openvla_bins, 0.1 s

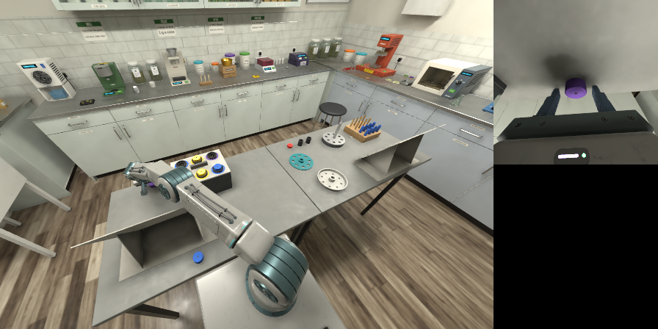R -548 105 953, -18 33 92, -91 29 -29, 62. Base. Camera 1623, 0 -71 -71

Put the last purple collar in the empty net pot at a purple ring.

128 128 128 128 128 128 144 128 128 128
